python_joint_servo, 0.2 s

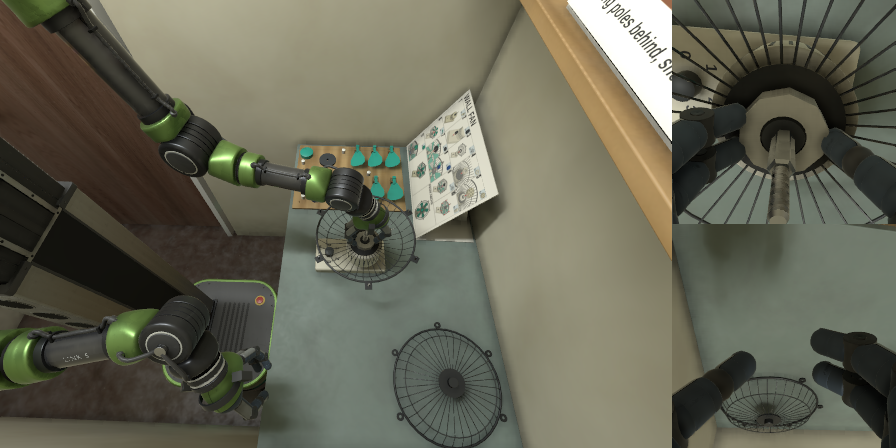R joints -10 -27 125 -40 -79 -83, 375 -240 207, 34 7 -94, -21 98 0, 34, tips 0 -26 146, 12 25 146, -12 25 147. L joints -12 13 76 -10 -51 -165, 595 124 129, -3 0 -100, 100 0 -3, 45, tips 0 31 145, 12 -31 147, -12 -31 146. Torso joints 817. Base. Camera 521 -272 877, -1 51 -86, 100 3 0
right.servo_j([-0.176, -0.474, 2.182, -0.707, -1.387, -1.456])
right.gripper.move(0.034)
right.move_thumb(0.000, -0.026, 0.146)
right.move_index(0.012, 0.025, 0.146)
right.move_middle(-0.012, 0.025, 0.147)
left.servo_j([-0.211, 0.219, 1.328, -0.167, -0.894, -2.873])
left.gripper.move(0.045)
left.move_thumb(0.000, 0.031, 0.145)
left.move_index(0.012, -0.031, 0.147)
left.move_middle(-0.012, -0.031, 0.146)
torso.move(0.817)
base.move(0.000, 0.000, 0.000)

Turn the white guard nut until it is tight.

right.move_thumb(0.000, -0.027, 0.145)
left.servo_j([-0.227, 0.224, 1.323, -0.263, -0.922, -2.713])
left.gripper.move(0.032)
left.move_thumb(0.000, 0.032, 0.145)
left.move_index(0.012, -0.032, 0.147)
left.move_middle(-0.012, -0.032, 0.146)
